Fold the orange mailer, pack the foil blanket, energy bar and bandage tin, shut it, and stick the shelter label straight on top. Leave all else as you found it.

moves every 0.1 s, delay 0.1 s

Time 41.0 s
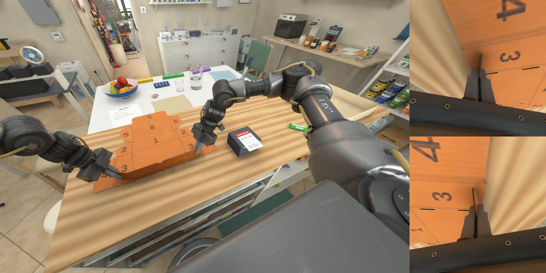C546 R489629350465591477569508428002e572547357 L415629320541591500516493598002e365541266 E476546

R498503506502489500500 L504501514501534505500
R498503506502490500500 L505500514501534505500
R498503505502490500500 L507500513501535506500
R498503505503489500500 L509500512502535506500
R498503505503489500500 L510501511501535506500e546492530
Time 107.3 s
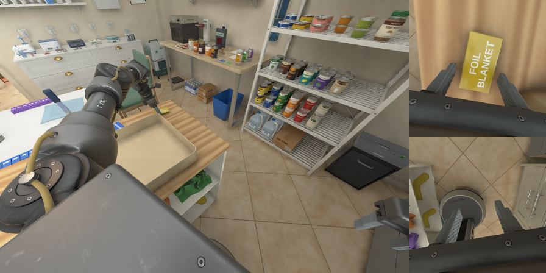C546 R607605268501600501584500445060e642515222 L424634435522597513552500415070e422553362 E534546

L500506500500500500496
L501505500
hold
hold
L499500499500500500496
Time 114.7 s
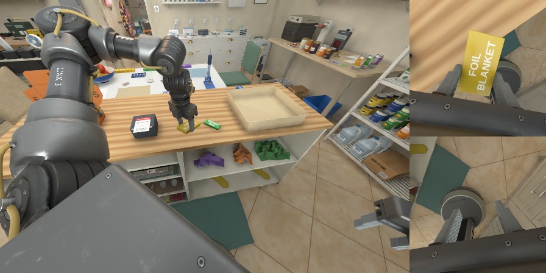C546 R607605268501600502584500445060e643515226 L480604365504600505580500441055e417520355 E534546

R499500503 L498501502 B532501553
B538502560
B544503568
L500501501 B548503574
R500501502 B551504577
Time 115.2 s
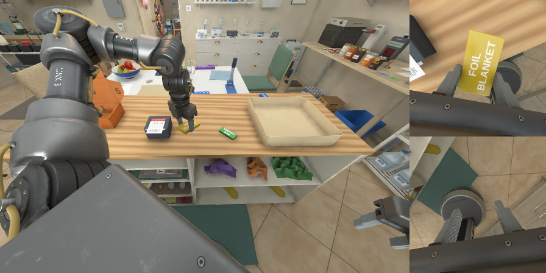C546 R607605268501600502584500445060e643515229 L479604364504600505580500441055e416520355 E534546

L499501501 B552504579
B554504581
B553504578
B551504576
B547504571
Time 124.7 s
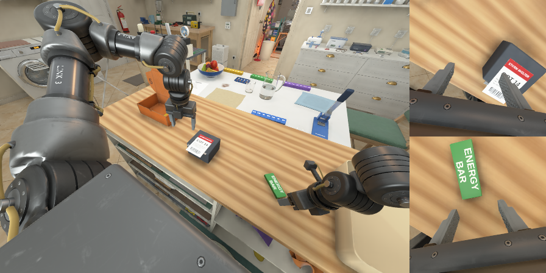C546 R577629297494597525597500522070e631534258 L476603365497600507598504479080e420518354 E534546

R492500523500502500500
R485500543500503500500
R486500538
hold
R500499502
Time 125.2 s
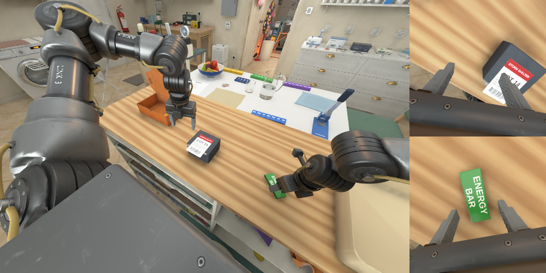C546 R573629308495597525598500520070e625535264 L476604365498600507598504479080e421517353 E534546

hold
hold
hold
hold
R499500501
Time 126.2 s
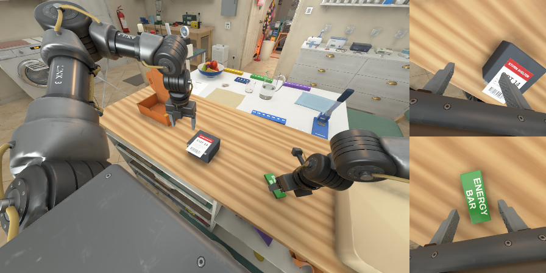C546 R572629309495597525598500520070e624535265 L476603365497600507598504479080e420518354 E534546

R500503500
R500505500
R500506500
R500507500500500500496
R500507500
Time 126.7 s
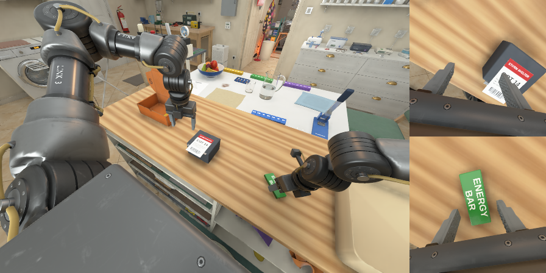C546 R572631309495597525598500520062e624537266 L476603365497600507598504479080e420518354 E534546

R500506500500500500496
R500505500
R500506500500500500496
R500506500
R500506500500500500496
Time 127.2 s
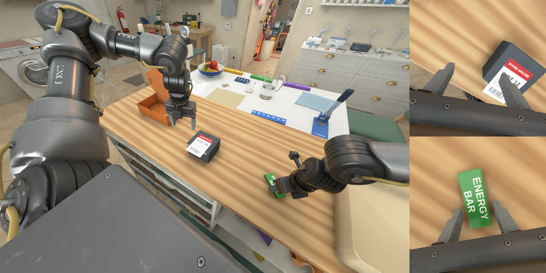C546 R572635309495597525598500520050e624539267 L476603365497600507598504479080e420518354 E534546

R500504500
hold
hold
R500500499500500500496
hold
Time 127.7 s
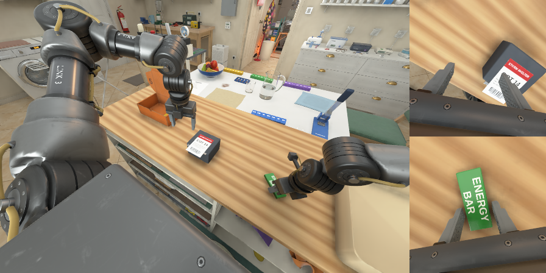C546 R572635309495597525598500520046e624540267 L476603365497600507598504479080e420518354 E534546

R501500500500500500496
hold
R500500500500500500496
hold
R500500500500500500496
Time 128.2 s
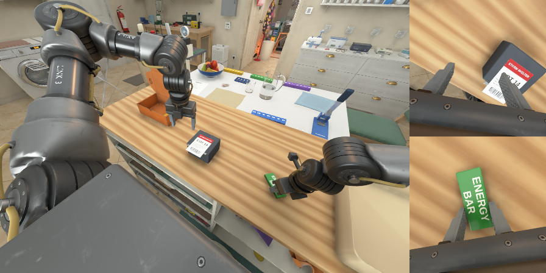C546 R572635309495597525598500520040e624540267 L476603365497600507598504479080e420518354 E534546

R500500500
hold
hold
R500501500
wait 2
R500482500
R500463500
R500451500e498459490
R499452499
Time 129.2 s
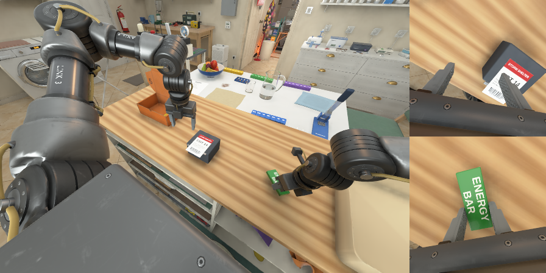C546 R572624309495597525598500520040e624531264 L476604365497600507598504479080e420518354 E534546

R499451500
R500454500
R501470500
hold
R500499500
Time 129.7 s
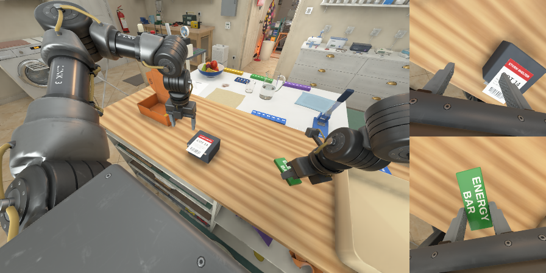C546 R573607309495597525598500520040e623518259 L476604365497600507598504479080e420518354 E534546

hold
hold
hold
hold
R500500498
hold
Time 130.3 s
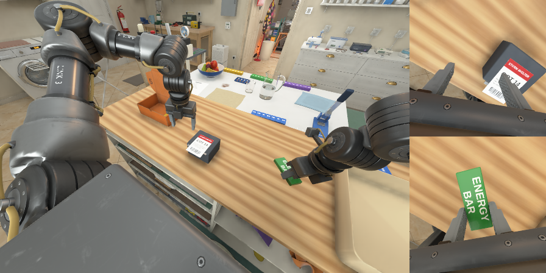C546 R572607309495597525598500520040e623519259 L476604365497600507598504479080e420518354 E534546

hold
hold
B500500498
B498500491
B496500481
R501499499 L501500499 B494500470
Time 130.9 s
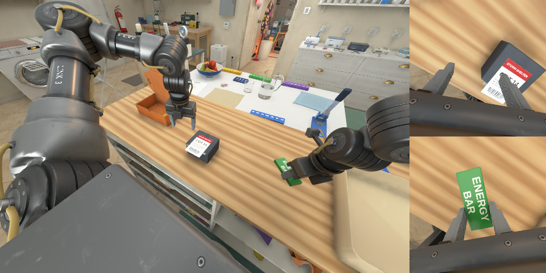C546 R572607309495597525598500520040e623518261 L476604365498600507598504479080e419518353 E534546

B493500460
R502500499 L502499499 B491500451
R501500499 B490501444
B488501437
B487501432
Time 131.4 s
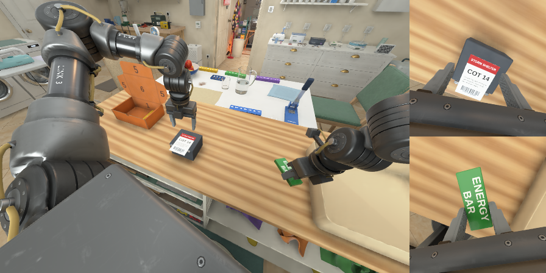C546 R573607309495597525598500520040e623518263 L476604365497600507598504479080e417518352 E534546

B486501427
L501500499 B486501423
R501500499 L501500500 B485501421
B485501419
B485501420
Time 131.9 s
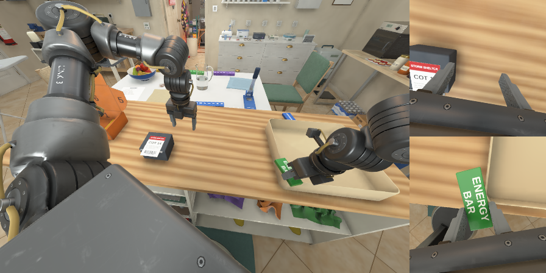C546 R573607309495597525598500520040e624519259 L477604365497600507598504479080e421518354 E534546

B485501420
B486501423
B487501428
B488501434
B488501441
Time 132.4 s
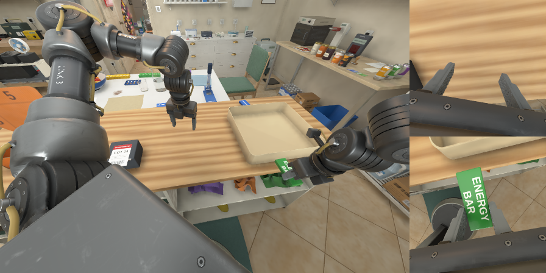C546 R573607309495597525598500520040e624519259 L477604365497600507598504479080e420518354 E534546

B490501447
R498499500 B492501455
L499500500 B493501464
B495501474
R499500501 L498500500 B497500484
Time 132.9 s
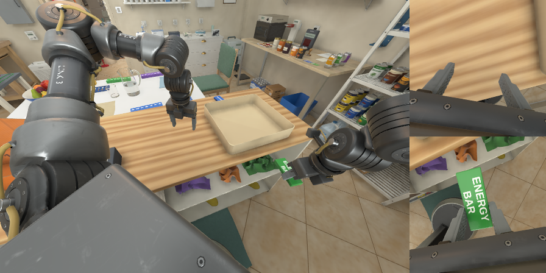C546 R572607309495597525598500520040e623519259 L477604365497600507598504479080e420518354 E534546

L497500500 B500500492
R499500501 B507500489
B520500475
L503501502 B534499457
R506503502 L507502503 B546498442
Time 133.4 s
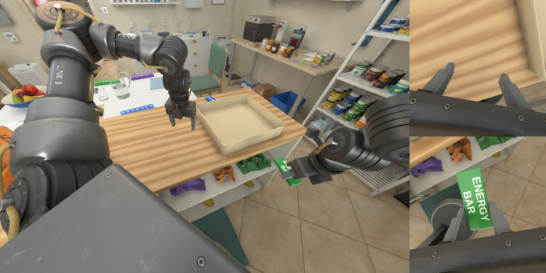C546 R573606309496597526598499520040e622519261 L477604365498600507598503479080e417518351 E534546

B552497434
L504500501 B554497433
B551497436
B544498445
B532498459
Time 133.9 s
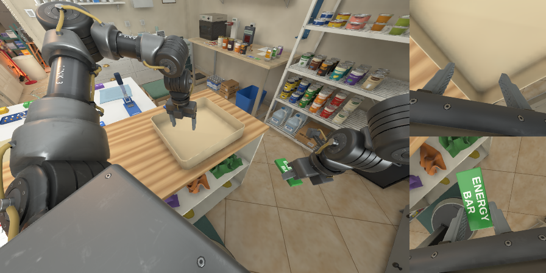C546 R573607308495597525598500520040e623519258 L476604365497600507598504479080e420518354 E534546

L498499498 B519499476
R497497498 L496498497
R496497498 L495498496
hold
L499500500
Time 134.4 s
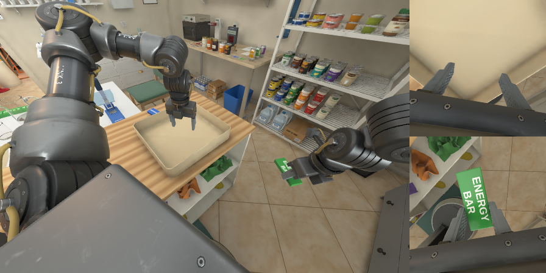C546 R573607309495597525598500520040e624519260 L476604365498600507598504479080e421518355 E534546

hold
hold
hold
hold
hold
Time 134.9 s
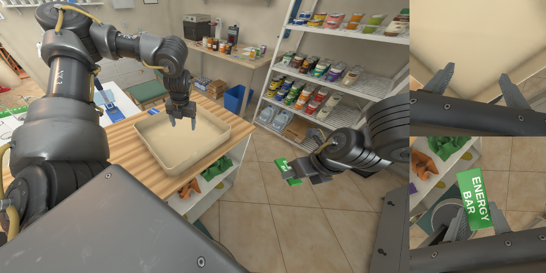C546 R573607309495597525598500520040e624519259 L476604365497600507598504479080e420518354 E534546

R500500500
hold
L493501508501496500500
L478502526502487500500
L465504542504480501500
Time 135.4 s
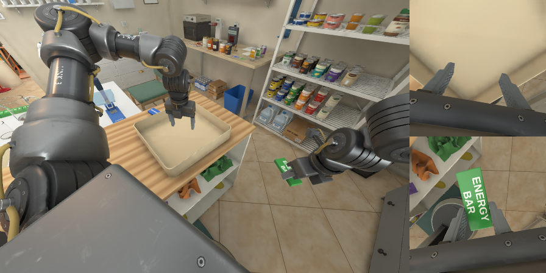C546 R572607309495597525598500520040e623519259 L473604370497600508599504487080e417519354 E534546

L459506550504477501500
L459506551505477501500e484510497
L459505550505477501500e487508497
L460504549505477501500e493507499
L460504549505477501500e498508502
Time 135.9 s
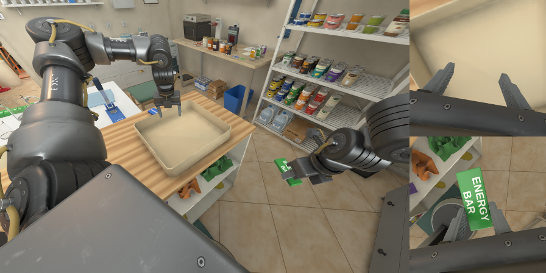C546 R572607309495597525598500520040e623519259 L452607394492599512596505526080e410525353 E534546

L459505550506476501500e503507504
L459505550506476502500
L459506549505476502500
L460507549505477501500
L461511548505478501500
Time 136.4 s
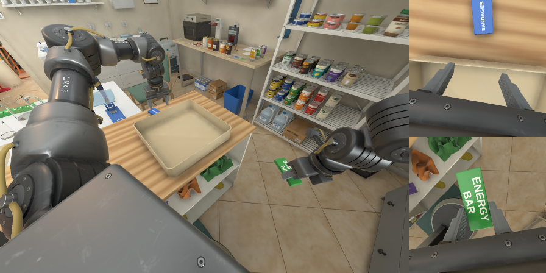C546 R572607309495597525598500520040e623519259 L430610420484598515575503566080e415529356 E534546

L462518546505479501500
L471530537505483501500
L484546521503490501500e519541512
L495547508e507536507
L499529501e500520502
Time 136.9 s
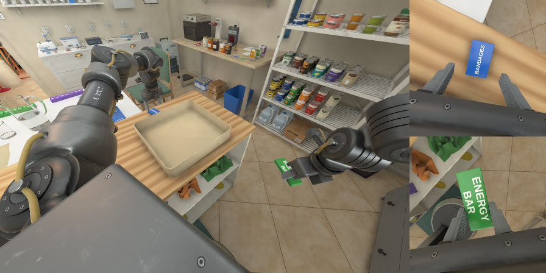C546 R572607309495597525598500520040e623519259 L420627432479597515560501580080e427545363 E534546

Le498505500
hold
hold
L501501500500500500496
L500503502
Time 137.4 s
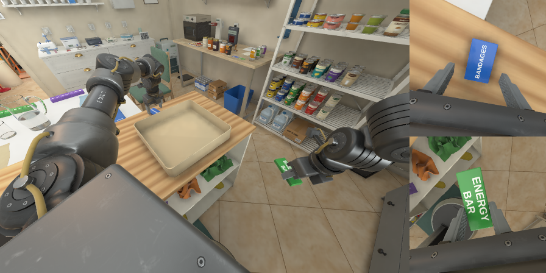C546 R572607309495597525598500520040e623518259 L420629432479597515560500580077e427546363 E534546

L500504502
L500504502
L501505501500501500496
L500506501
L500506500500500500496
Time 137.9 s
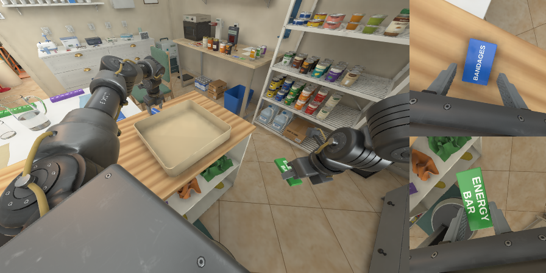C546 R572607309495597525598500520040e623518259 L420631433480597515561500579072e428548364 E534546

L500506500
L500506500501500500496
L500506500
L500506499500500500496
L500505499
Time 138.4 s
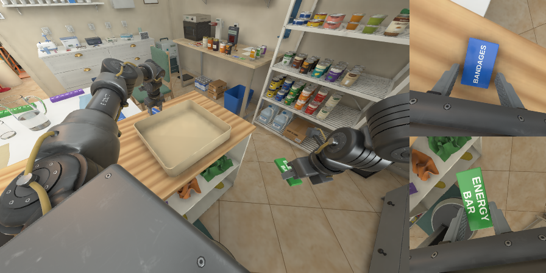C546 R572607309495597525598500520040e623518259 L420634433479597516561500579060e428550364 E534546

L500503500
hold
hold
L500500500500500500496
hold
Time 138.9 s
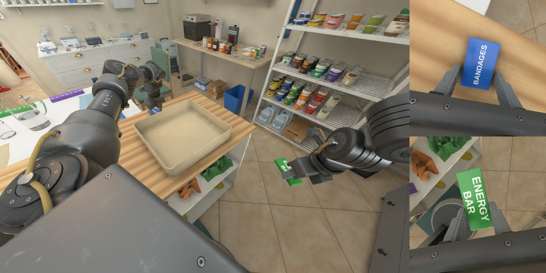C546 R572607309495597525598500520040e623518259 L420635433479597516561500579056e429551364 E534546

L500500500500500500496
hold
L500500499500500500496
hold
L500500500500500500496
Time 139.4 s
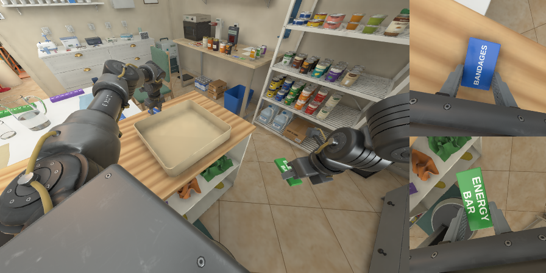C546 R572607309495597525598500520040e623518259 L420635433479597516561500579049e429551364 E534546

L500500500
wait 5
R501500512500508500500 L500477500
R502500524500516500500 L501454499
R503500530500520500500 L503442497500501500500
R503499530501520499500 L508446492500504500500
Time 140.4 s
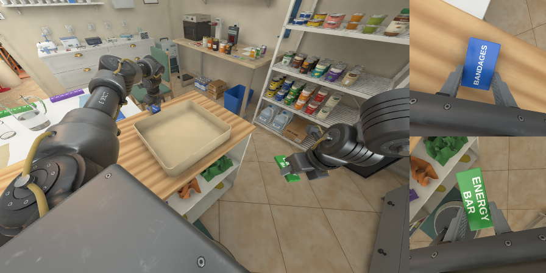C546 R573607315498597525600500506040e619519264 L420624433480597516561500579049e427542362 E534546

R503499531501521499500 L521457481500510500500
R503500530501521500500 L533471469499516500500
R502500530500521500500 L539482463500520500500
R503500528500519500500 L542489462500521500500e477485488
R502500518501512500500 L543494461499521500500e486487491
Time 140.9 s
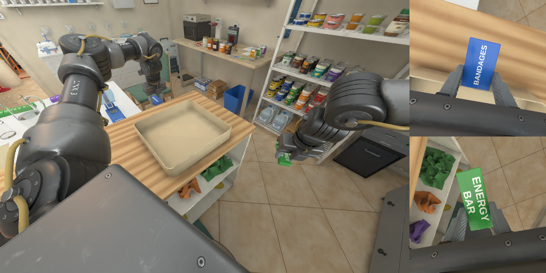C546 R574607332508597524595500468040e609521273 L436607419484596522580500560049e413531356 E534546

R501500507501505500500 L544497460499521500500e494487494
L544498460499521500500e497488495
L544498460499521500500e501490497
L543499460499521499500e504492499
L543501461499521499500
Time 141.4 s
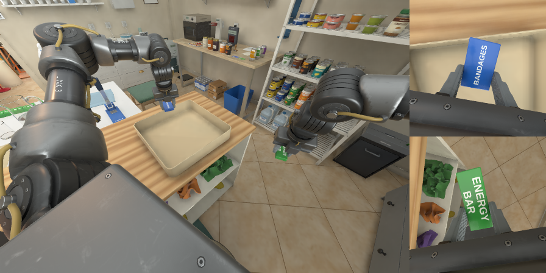C546 R574607334509597524593500463040e607521275 L455605402491596526595501531049e412525354 E534546

L544500461499521500500
L544500460499521500500
L544500459499521500500
L543500459499521500500e524490505
R500499500 L543500459498521500500e529488505
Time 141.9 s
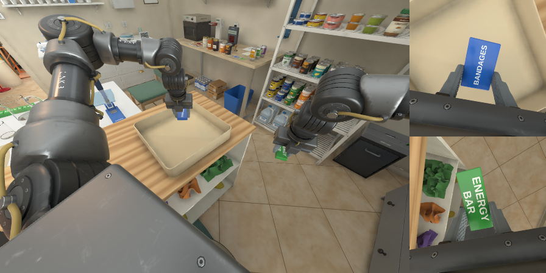C546 R574607334509597524593500463040e607521274 L479605381501596527600501491049e420521356 E534546

L544500459498521500500e532489505
L544500459499521500500e535490504
L544500459499521499500e538489502
L544499459499521499500
L540499462499520500500
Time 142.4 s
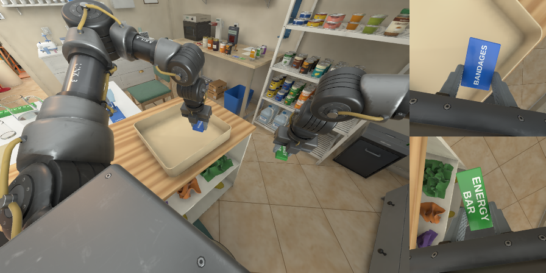C546 R575607334509597524593500463040e607521274 L501605361511597524590500456049e438515357 E534546

L525500475500513500500
L510500490
L501500499
hold
hold
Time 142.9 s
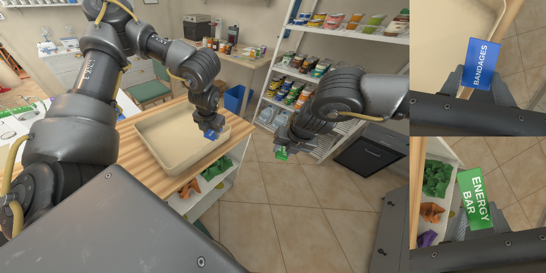C546 R575607334509597524593500463040e607521274 L507605354514597522584500446049e445514358 E534546

hold
hold
R501500500
hold
hold
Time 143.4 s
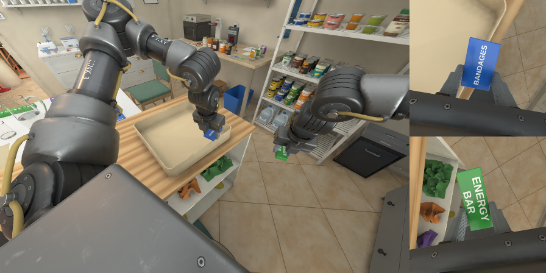C546 R575607334509597524593500464040e607521274 L507605355514597522584500446049e445515358 E534546

hold
hold
B497500499
B492500497
B486500493
B480500489
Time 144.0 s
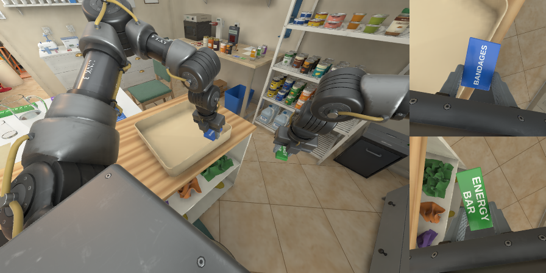C546 R575607333509597524593500463040e607521274 L507605354513597522584500446049e445514357 E534546

B474501484
B469501480
R501499498 B464501477
B459502477
L500499499 B454502474
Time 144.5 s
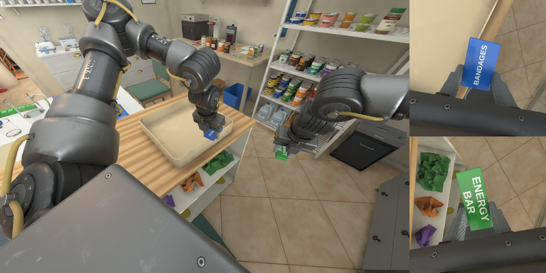C546 R575607333509597524593500464040e606521271 L507605354513597522584500446049e444514356 E534546

B450503475
B445503475
B441503475
B438503476
B434503475
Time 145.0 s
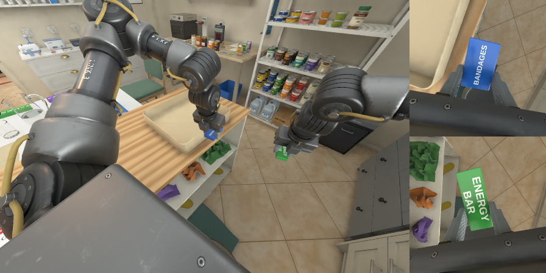C546 R575607333509597524593500463040e607521274 L507605354513597522584500446049e445514357 E534546

B433503476
B430503476
B428503475
B427503475
B426503475
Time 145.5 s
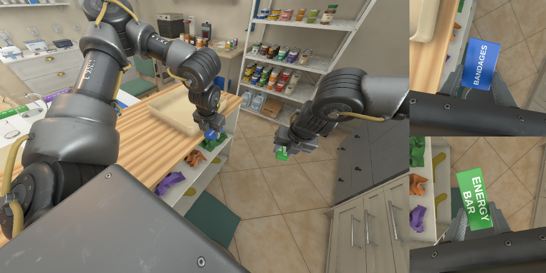C546 R575607333509597524593500463040e606521269 L507605354513597522584500446049e444514355 E534546

B426503476
B425503475
B426503475
B427502476
B429502477
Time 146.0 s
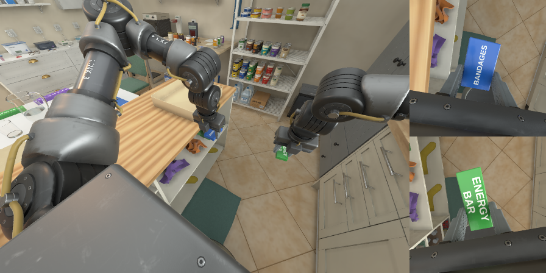C546 R575607334509597524593500463040e608521275 L507604355514597522584501446049e445514358 E534546

B430502476
B432502475
B435502477
R500499500 B438502479
B443502481
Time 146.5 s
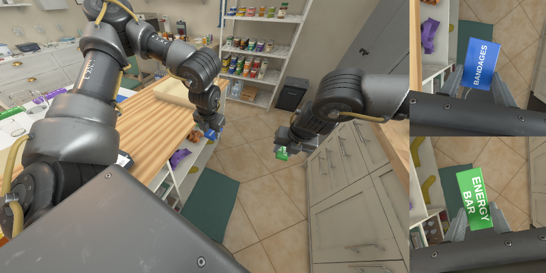C546 R575607334509597524593500463040e608521275 L507604355514597522584501446049e445514358 E534546

B446501483
L499501501 B450501484
B454501486
B459501487
R500500500 B465501490
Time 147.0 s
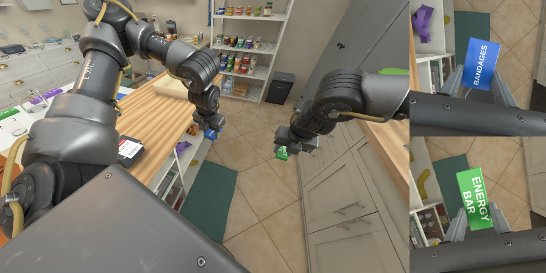C546 R575607334509597524593500463040e608521275 L507605355514597522584500446049e445515358 E534546

B470501492
B475500494
B481500497
B487500497
B492500497
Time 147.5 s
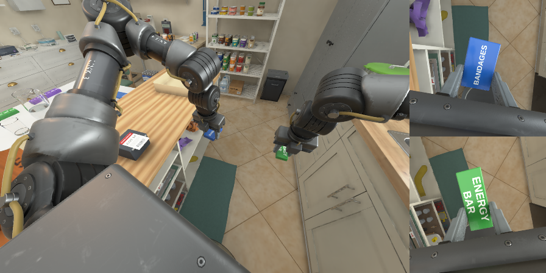C546 R575607334509597524593500463040e607521274 L507605355514597522584500446049e445515358 E534546

B497500499
B500500503
B501500508
B501500514
B501500521
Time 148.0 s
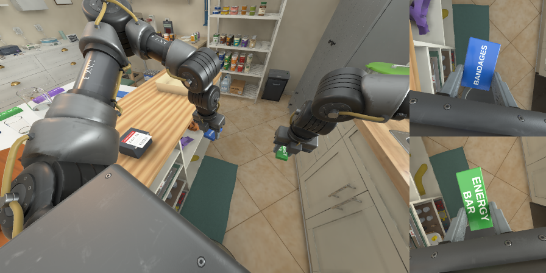C546 R575607334509597524593500463040e607521274 L507605354513597522584501446049e445515358 E534546

R499499500 B502500528
L499500500 B502500534
R499500501 B502500539
B502500545
B502500550
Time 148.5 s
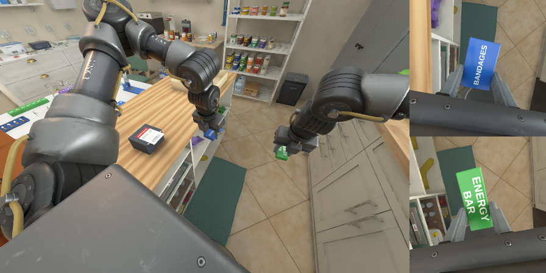C546 R575607334509597524593500463040e606521276 L507605354513597522584501446049e442515357 E534546

R499499500 L499499500 B503500554
B503500559
L499500500 B503500563
R499500500 B503500567
B504500571
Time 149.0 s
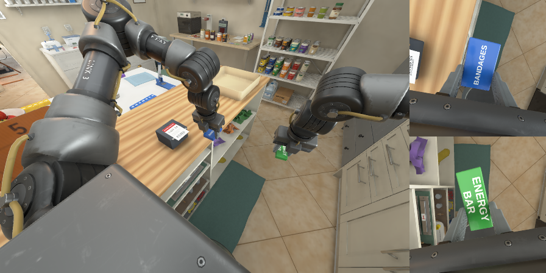C546 R574607334509597524593500463040e605521277 L507605354513597522584500446049e441515356 E534546

B504500574
B504501578
B503501580
L499499500 B503501581
B504501583
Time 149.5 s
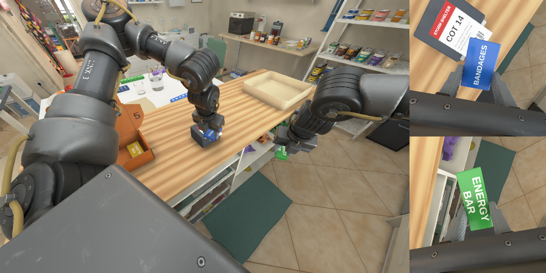C546 R574607334509597524593500463040e605521278 L507605354514597522584500446049e440515356 E534546

B505501585
B504501586
B504501586
R499499500 B504501586
B504501586
